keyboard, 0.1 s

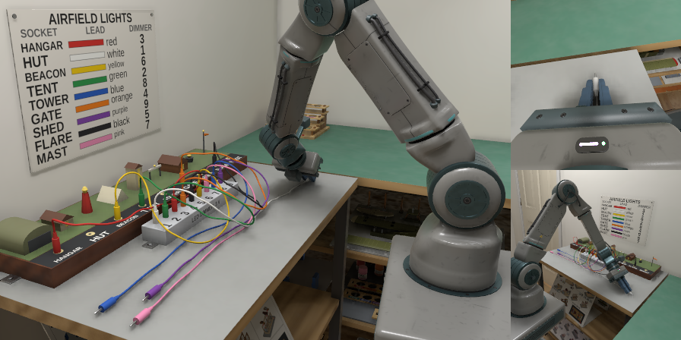R 141 411 1197, 40 62 68, 87 -1 -50, 10. Base. Camera 426, 0 31 95, 100 0 0

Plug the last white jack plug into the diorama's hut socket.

> r2 s1 x10
